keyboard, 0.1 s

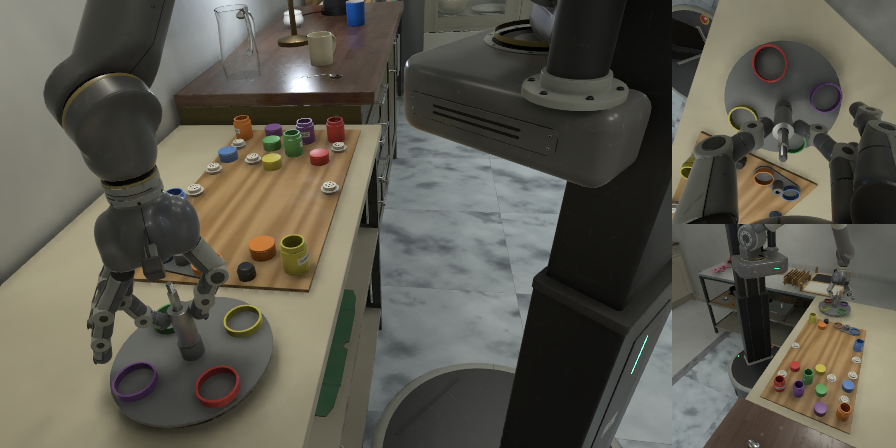R -241 424 443, -1 100 -1, -94 -1 -34, 25, tips 0 -27 176, 30 94 177, 0 22 177, -30 104 172. Base. Camera 533, -4 56 83, 100 8 0

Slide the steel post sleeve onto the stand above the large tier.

> z12 thumb 0 -4 0 index 0 15 -8 middle 0 4 0 ring 0 9 -7
